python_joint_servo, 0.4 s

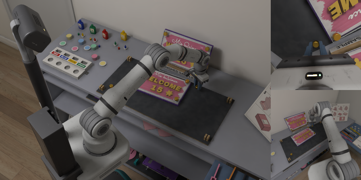R joints 0 59 69 0 52 8, 738 -6 51, 0 0 -100, 14 99 0, 22. Torso joints 532. Base. Camera -318 -828 1487, 40 54 -74, 77 -63 -5
arm.servo_j([0.008, 1.037, 1.201, 0.000, 0.904, 0.136])
arm.gripper.move(0.022)
torso.move(0.532)
base.move(0.000, 0.000, 0.000)

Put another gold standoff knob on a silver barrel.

arm.servo_j([-0.091, 0.944, 1.308, -0.001, 0.888, -0.442])
arm.gripper.move(0.013)
